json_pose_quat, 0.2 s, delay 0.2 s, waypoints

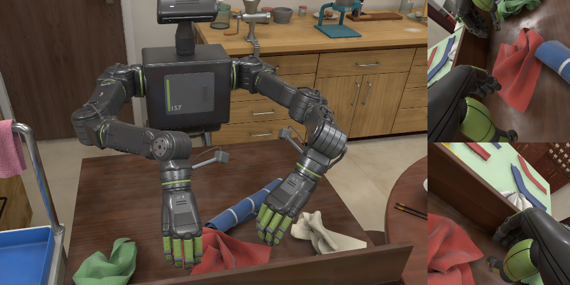R 697 -90 872, 7 -1 -100, 100 3 7, 23, tips 16 31 123, 21 68 125, 4 69 125, -13 69 122, -27 71 109. L 655 114 870, 1 1 -100, -43 90 0, 69, tips 15 -6 124, 21 -89 125, 4 -91 125, -12 -92 122, -27 -93 108. Base. Camera 1238 -160 1496, -82 18 -54, 20 98 1
{"right": {"position": [0.697, -0.090, 0.872], "rotation": [0.026, 0.696, 0.717, 0.021], "gripper": 0.023, "thumb": [0.016, 0.031, 0.123], "index": [0.021, 0.068, 0.125], "middle": [0.004, 0.069, 0.125], "ring": [-0.013, 0.069, 0.122], "little": [-0.027, 0.071, 0.109]}, "left": {"position": [0.655, 0.114, 0.870], "rotation": [0.006, -0.218, 0.976, 0.001], "gripper": 0.069, "thumb": [0.015, -0.006, 0.124], "index": [0.021, -0.089, 0.125], "middle": [0.004, -0.091, 0.125], "ring": [-0.012, -0.092, 0.122], "little": [-0.027, -0.093, 0.108]}, "base": [0.000, 0.000, 0.000]}

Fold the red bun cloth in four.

{"right": {"position": [0.704, -0.081, 0.847], "rotation": [0.028, 0.700, 0.713, 0.023], "gripper": 0.028, "thumb": [0.015, 0.026, 0.124], "little": [-0.027, 0.070, 0.109]}, "left": {"position": [0.656, 0.114, 0.870], "gripper": 0.035, "thumb": [0.015, -0.022, 0.124], "index": [0.021, -0.070, 0.125], "middle": [0.004, -0.071, 0.125], "ring": [-0.012, -0.072, 0.122], "little": [-0.028, -0.073, 0.109]}}
